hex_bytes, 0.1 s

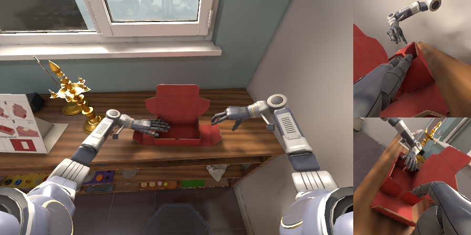R 239 536 393, -31 95 5, -94 -31 15, 96, tips 15 -12 123, 24 106 124, 6 107 125, -10 41 66, -21 39 60. L -125 630 386, 48 87 -11, -88 47 -4, 29, tips 55 -104 75, 27 -143 97, 4 -154 102, -18 -145 97, -39 -124 83. Base. Head 0 50. Camera 632, 0 77 64, 100 0 0

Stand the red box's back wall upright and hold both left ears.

800800800800800800000800800800800800800800800800800800800800800800800800800800800800AE4800800800800800800800800800800800800800800800800800800800800
